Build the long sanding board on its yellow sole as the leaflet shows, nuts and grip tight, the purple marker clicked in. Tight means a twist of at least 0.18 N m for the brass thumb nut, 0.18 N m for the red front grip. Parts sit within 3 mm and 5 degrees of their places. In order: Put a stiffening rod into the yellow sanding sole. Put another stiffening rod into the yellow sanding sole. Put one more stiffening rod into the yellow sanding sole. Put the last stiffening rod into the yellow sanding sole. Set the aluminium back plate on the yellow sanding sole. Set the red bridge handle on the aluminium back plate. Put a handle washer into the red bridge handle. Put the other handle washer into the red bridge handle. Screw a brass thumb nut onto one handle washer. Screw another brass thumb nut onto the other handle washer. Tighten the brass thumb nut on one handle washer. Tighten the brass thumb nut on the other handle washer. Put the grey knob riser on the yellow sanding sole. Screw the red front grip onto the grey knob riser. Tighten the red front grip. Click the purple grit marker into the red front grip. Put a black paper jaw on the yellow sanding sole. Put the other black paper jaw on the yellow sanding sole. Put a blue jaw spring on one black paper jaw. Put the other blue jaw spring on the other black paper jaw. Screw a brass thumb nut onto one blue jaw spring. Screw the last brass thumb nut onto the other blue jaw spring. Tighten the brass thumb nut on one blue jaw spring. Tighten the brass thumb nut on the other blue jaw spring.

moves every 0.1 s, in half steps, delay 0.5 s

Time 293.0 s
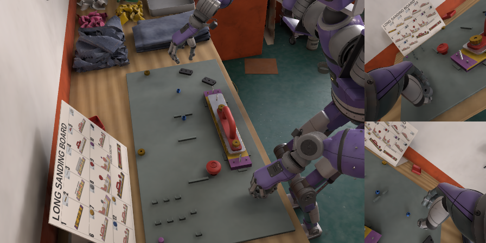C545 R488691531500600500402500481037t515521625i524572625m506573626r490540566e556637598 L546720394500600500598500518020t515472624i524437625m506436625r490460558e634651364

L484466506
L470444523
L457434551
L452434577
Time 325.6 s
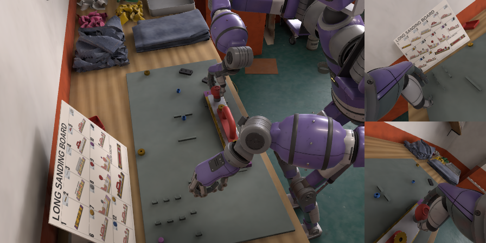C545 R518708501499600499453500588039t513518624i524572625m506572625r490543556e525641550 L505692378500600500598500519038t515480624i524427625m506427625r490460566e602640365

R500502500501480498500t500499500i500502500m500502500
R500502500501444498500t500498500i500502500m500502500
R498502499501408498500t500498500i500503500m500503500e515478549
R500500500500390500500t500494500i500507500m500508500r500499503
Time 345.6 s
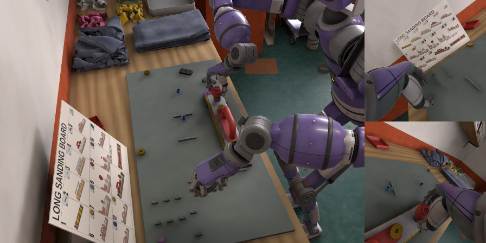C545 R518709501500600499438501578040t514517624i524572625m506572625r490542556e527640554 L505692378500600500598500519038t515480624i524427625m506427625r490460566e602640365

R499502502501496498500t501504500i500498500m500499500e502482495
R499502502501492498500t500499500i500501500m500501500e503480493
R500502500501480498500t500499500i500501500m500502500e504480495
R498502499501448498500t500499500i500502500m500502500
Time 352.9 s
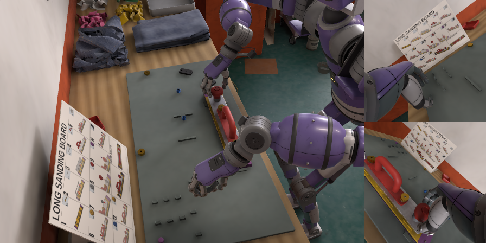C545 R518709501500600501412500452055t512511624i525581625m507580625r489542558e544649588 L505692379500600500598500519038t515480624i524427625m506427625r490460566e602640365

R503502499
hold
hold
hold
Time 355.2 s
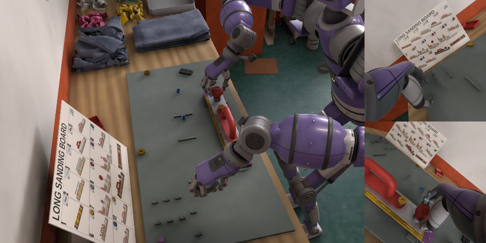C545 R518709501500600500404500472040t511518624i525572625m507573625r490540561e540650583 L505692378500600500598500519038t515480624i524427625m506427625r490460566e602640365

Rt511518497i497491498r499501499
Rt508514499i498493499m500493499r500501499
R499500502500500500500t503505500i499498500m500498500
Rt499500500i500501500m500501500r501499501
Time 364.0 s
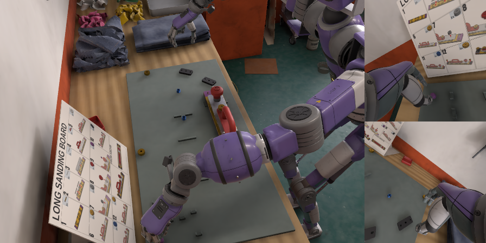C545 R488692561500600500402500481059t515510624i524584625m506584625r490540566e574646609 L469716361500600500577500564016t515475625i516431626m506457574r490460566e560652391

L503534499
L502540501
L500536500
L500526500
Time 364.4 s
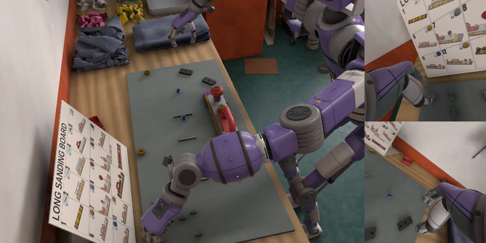C545 R488692561500600500402500481059t515510624i524584625m506584625r490540566e574646609 L469716361500600500576500564016t515475624i516431626m506457574r490460566e560652391

L499518502
L500508500
hold
hold
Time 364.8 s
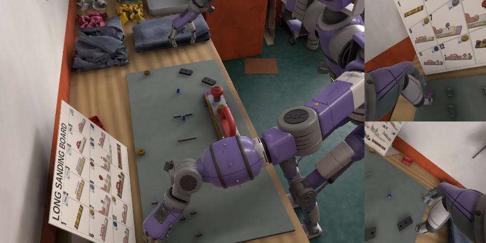C545 R488692561500600500402500481059t515510624i524584625m506584625r490540566e574646609 L470722361500600500576500564016t515475624i516431626m506457574r490460566e560655392

hold
Lt500495500i500506500
hold
Lt500495500i500506500
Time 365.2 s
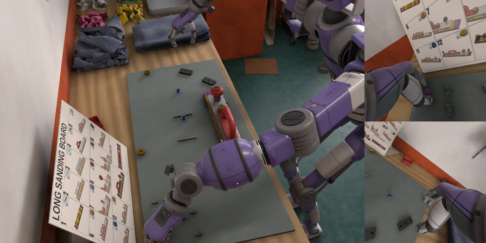C545 R488692561500600500402500481059t515510624i524584625m506584625r490540566e574646609 L470725361500600500577500564016t515475624i516431626m506457574r490460566e559658394

Lt500495500i500507500
Lt500496500i500506500
Lt499496500i500507500
Lt500499500
Lt500493498i501508497m500500499r500500499
Lt501487495i502514494m500500497r500500497
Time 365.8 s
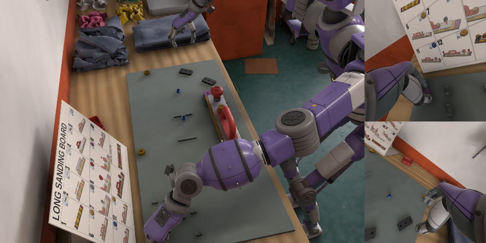C545 R488692561500600500402500481059t515510624i524584625m506584625r490540566e574646609 L470725361500600500576500564009t515471624i516436626m506457574r490460566e559658393

Lt502481493i503517492
Lt502482494i503516494m500500497r500500497
Li503516494m500500497r500500497
Lm500500497
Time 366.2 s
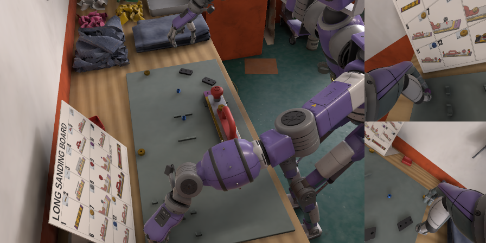C545 R488692561500600500402500481059t515510624i524584625m506584625r490540566e574646609 L469725361500600500576500564004t515468625i515441627m506457574r490460566e559658393

Li503517493m500500497r500500497
hold
Lm500500497r500499497
hold
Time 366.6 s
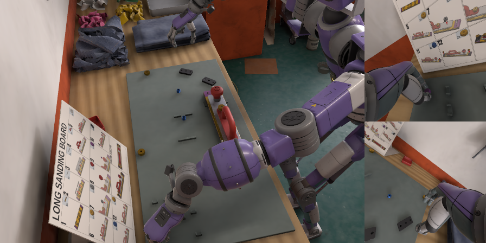C545 R488692561500600500402500481059t515510624i524584625m506584625r490540566e574646609 L470725361500600500576500564002t515467624i516443625m506456571r490459563e559658393

hold
L500496500m500500497r500499498
L500486500
L500472500
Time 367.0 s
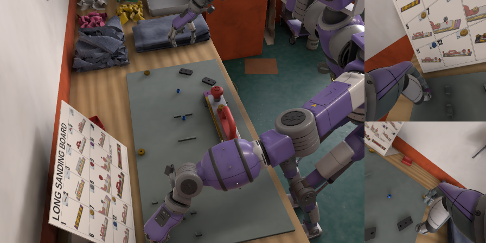C545 R488692561500600500402500481059t515510624i524584625m506584625r490540566e574646609 L470725361500600500576500564002t515467624i517442626m506456568r490459559e559658393

L500462500t503483494m500499499r500499499
L500464500
L500482500
L500496500500498500500
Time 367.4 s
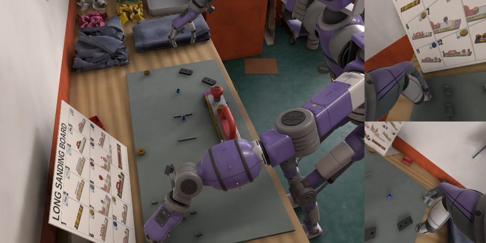C545 R488692561500600500402500481059t515510624i524584625m506584625r490540566e574646609 L470725362500600500577500564002t515467624i517443626m506456565r490458557e559658393

hold
hold
hold
L509498524
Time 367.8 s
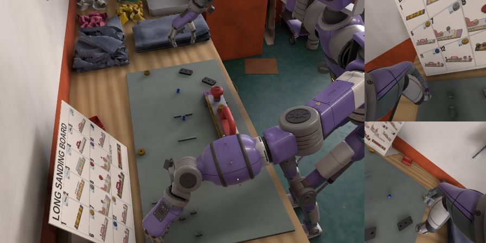C545 R488692561500600500402500481059t515510624i524584625m506584625r490540566e574646609 L470719361500600500577500564003t516467624i517442626m506455563r490457555e561654391

L519498555e522470471
L530494584
L537492603
L543490614
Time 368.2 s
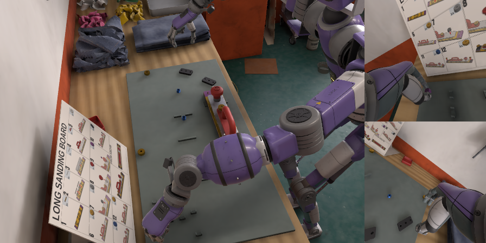C545 R488692561500600500402500481059t515510624i524584625m506584625r490540566e574646609 L470718361500600500576500565003t516467624i517442626m506455563r490457555e561653391

L543488618e508476493
L544484621e499474502
L542482620e491476511
L541482618e483482519
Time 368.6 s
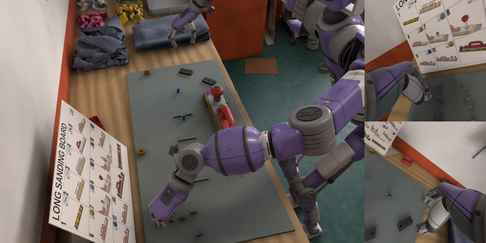C545 R488692561500600500402500481059t515510624i524584625m506584625r490540566e574646609 L474717374500600500576500565003t516467624i517442626m506455563r490457555e565649386

L541482618e478482525
L542482620e472484531
L541478618t503483494e466484541
L542480620e463486547
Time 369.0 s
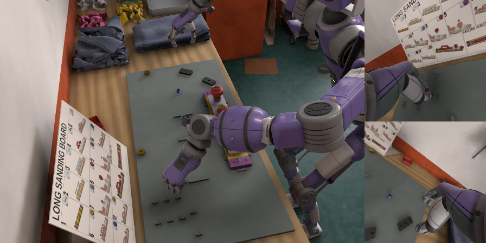C545 R488692561500600500402500481059t515510624i524584625m506584625r490540566e574646609 L483714399499600500576501565003t516467624i517442626m506455563r490457555e567643384

L543480618e459490556
Re500498500 L543478618e458488562
L542478616e460490568
L540476619e460490578
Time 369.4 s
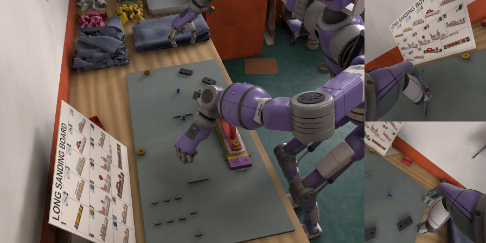C545 R488692561500600500402500481059t515510624i524584625m506584625r490540566e574646609 L491710424499600500576501565003t516467624i517442626m506455563r490457555e563639388

L543482618e462494584
L543478618e466492594
L544480617e471494597
L542480616e478492602
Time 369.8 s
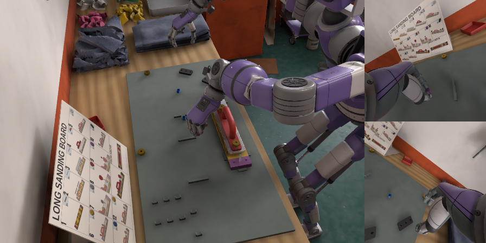C545 R488692561500600500402500481059t515510624i524584625m506584625r490540566e574647609 L500706448499600500576501565003t517467624i517442626m506455563r490457555e555637399

L540486615e483504600
L535490602e488522589
L529498581e493532569
L519510550
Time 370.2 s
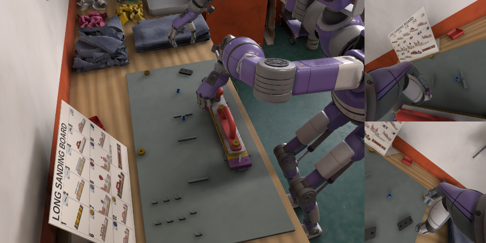C545 R488692561500600500402500481059t515510624i524584625m506584625r490540566e574646609 L509701473500600500576500565003t517467624i517442626m506455563r490457555e547635417

L509518524
L502514505
hold
hold
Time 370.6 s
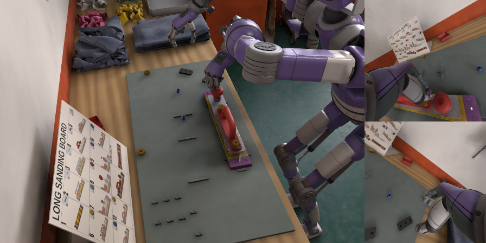C545 R488692561500600500402500481059t515510624i524584625m506584625r490540566e574646609 L517699496500600500576500565003t517467624i517442626m506455563r490457555e543636437

hold
L501502498
L501504498
L501510498
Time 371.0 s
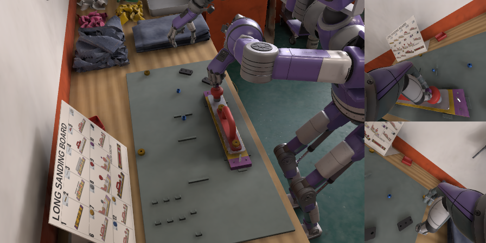C545 R488692561500600500402500481059t515510624i524584625m506584625r490540566e574646609 L518701501500600500576500565003t517467624i517442626m506455563r490457555e543640444

L500512500e498522499
L500512500e498526499
L500510500e499524497
L500508500
L500508500
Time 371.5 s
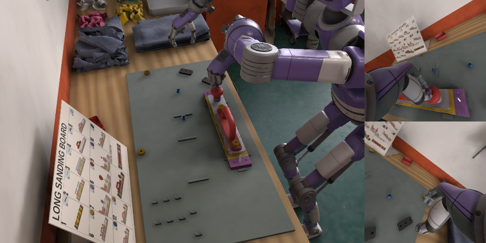C545 R488692561500600500402500481059t515510624i524584625m506584625r490540566e574646609 L519702501500600500576500565003t517467624i517442626m506455563r490457555e543640443

hold
L500508500t503483494i501516494
hold
hold
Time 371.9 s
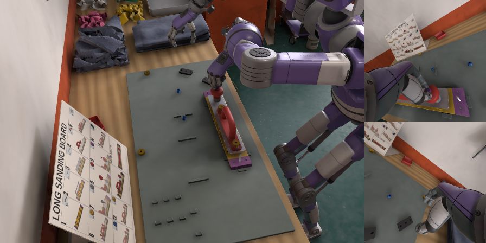C545 R488692561500600500402500481059t515510624i524584625m506584625r490540566e574646609 L519704500500600500576500565003t517467624i517442625m506455563r490457555e542644443

hold
L502504501
L502500501
L500496500
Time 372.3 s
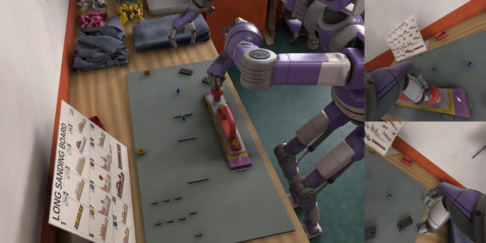C545 R488692561500600500402500481059t515510624i524584625m506584625r490540566e574646609 L518704500500600500576500565003t517467624i516443625m506455563r490457555e542645443

L500496500
L500496500
hold
hold
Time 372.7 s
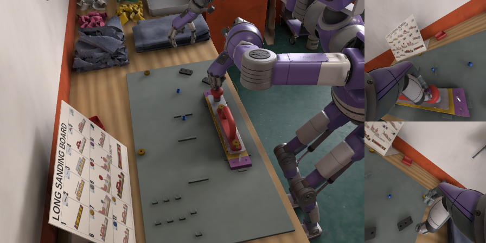C545 R488692561500600500402500481059t515510624i524584625m506584625r490540566e574646609 L518704500500600500576500565003t517467624i516443625m506455563r490457555e542645443

Lt501491497i501508497
Lt499500500i500499500
Lt500501500
Lt500502500i500499500
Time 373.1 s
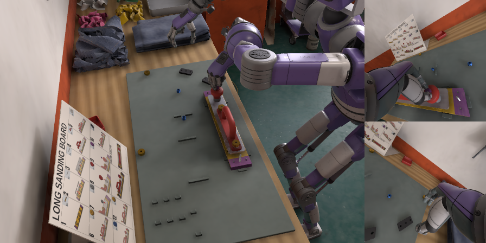C545 R488692561500600500402500481059t515510624i524584625m506584625r490540566e574646609 L519704500500600500576500565003t518467624i516443625m506455563r490457555e542645443

Li500498500
Lt500502500i499498500
Lt499507500i499491500m500502503r500502504
Lt498505500m500503505r500503506
Lm500501507r500503507
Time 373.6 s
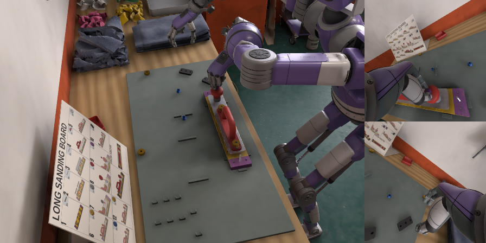C545 R488692561500600500402500481059t515510624i524584625m506584625r490540566e574646609 L518703500500600500576500565006t517469624i516441626m506455563r490457555e542645443

Lr500501506
Lm500500504r500500505
Lm500500502
Lm500500502
Lm500500502
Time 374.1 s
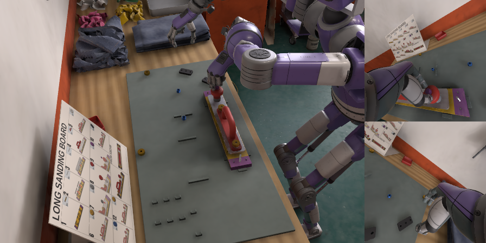C545 R488692561500600500402500481059t515510624i524584625m506584625r490540566e574646609 L519703500500600500576500565014t516474624i515434626m506457566r490459559e542645443

Lm500500502
Lm500499502
hold
hold
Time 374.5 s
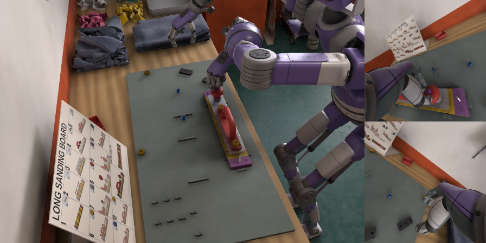C545 R488692561500600500402500481059t515510624i524584625m506584625r490540566e574646609 L519703500500600500576500565015t515475624i515431626m507458571r490460566e542645443

Rt501499500i500501500m500499500
Rt500495501i498507501m499488496
Rt500487501i495514501m498471481
Rt500482499i494517499m499465462
Rt501483498i494514497m501474458
Rm501487472
Rt500495499m501496489
Ri499503499m500499493
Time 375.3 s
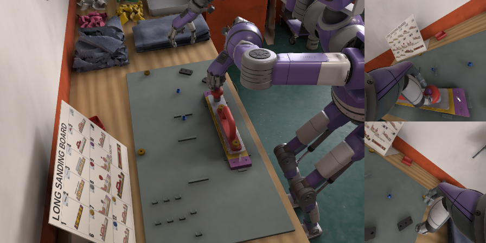C545 R488692561500600500402500481060t515508624i523586626m506581625r490540566e574646609 L519703500500600500576500565016t515475624i515431626m507457574r490460566e542645443

hold
R500504500500508500500t500505501i499494501 L501490498498502499500
R499510497500522500500t500511501i500488501 L500474496
R501524494500540500500t500513501 L493462477500506500500
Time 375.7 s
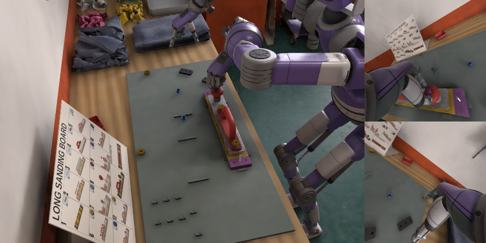C545 R488692561500600500402500481070t515489623i516603625m506545581r490540566e574646609 L519703500500600500576500565016t515475624i515431626m507457574r490460566e542645443

R502542492500560500500t500507500i500495500 L482458443500514500500e506452434
R501562494502566501500t500506500i500496500 L474466411500522500500e515440399
R501584494502562501500t500504501i500494501e453508478 L469474394500526500500e527454378
R502586496500544500500t500510501i500488501m500500498r500500498 L469484389500526500500e533478374
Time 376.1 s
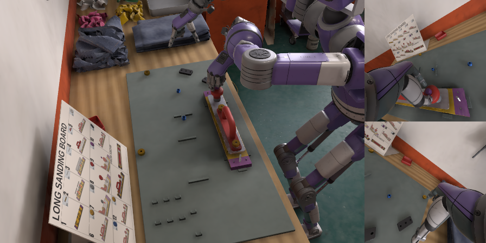C545 R488692561500600500401500483070t515489623i515604624m506544574r490540566e574646609 L519703500500600500576500565016t515475624i515431626m507457574r490460566e542644443

R501576498500524500500t500501500i499500500m501500500r500500501 L467488384500526500500e545492369
R500550500i500503499m500500501r500500501 L468494387501526498500e552506376
R500524500i500506499 L467496384500526500500e560514382
R501506498500500500500 L468498382500524500500
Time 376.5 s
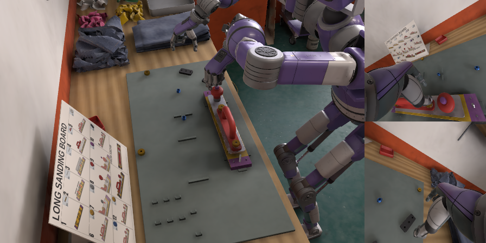C545 R488701560500600500402500521053t515500624i515593625m506544574r490540566e568647606 L515695490500600499582500557016t515475624i515431626m507457574r490460566e544636430

L468498382500520500500
R500498500 L468498387500518500500
L466500386500516500500e570508433
L471500395500512500500
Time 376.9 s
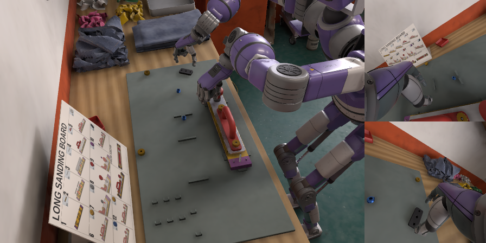C545 R488716559500600500409500541046t515505625i515588626m506544574r490540566e562649603 L509692466500600500592500540016t515475624i515431626m507457574r490460566e553633404

L476500417500508500500
L483502446
L491500476
hold
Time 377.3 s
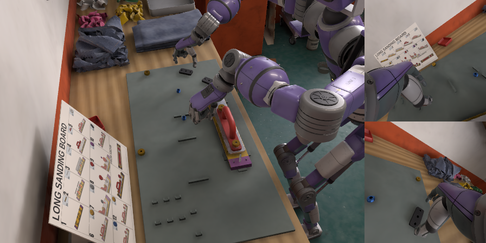C545 R488716559500600500409500541049t515503624i515590625m506544575r490540566e562650603 L502692441500600500597500525016t515475624i515431626m507457574r490460566e568637384

L502500501499500502500
hold
L500500500
R500510500
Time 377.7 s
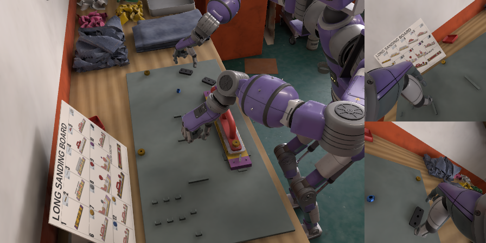C545 R488717559500600500409500541049t515503624i515590625m506544575r490540566e562649603 L497692423501600500598499519016t515475624i515431626m507457574r490460566e577638376

R500526500
R500536500
R502538501
R499530502
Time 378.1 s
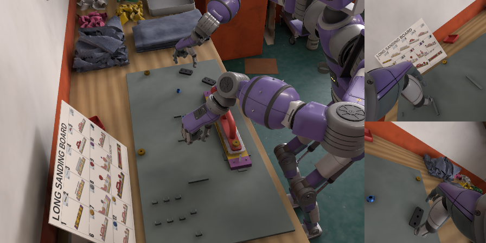C545 R488717559500600500409500541049t515503624i515590625m506544575r490540566e562649603 L497692423500600500598500519016t515475624i515431626m507457574r490460566e578639376

R500522500
R500512500
hold
R500502500
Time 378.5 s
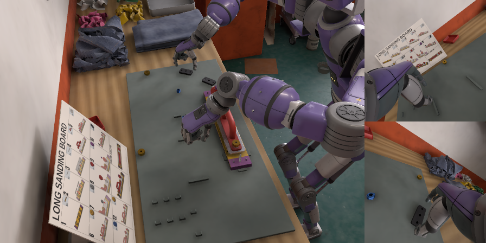C545 R488721559500600500409500541049t515503624i515590625m506544575r490540566e561651602 L497692423500600500598500519016t515475624i515431626m507457574r490460566e578639376

hold
hold
hold
Rt500505500i500494500
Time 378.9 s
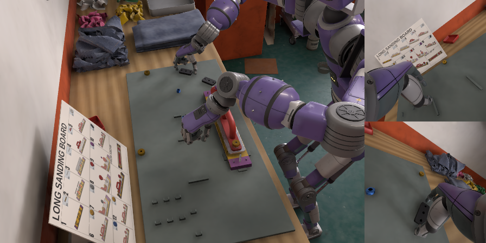C545 R488726559500600500409500541049t515503624i515590625m506544575r490540566e561652602 L497692423500600500598500519016t515475624i515431626m507457574r490460566e578639376

hold
Rt500505500i500494500
Rt500504500i500494500
Rt500504500i500494500
Rt500504500
Rt500504500i500494500
Rt500499500i500499500
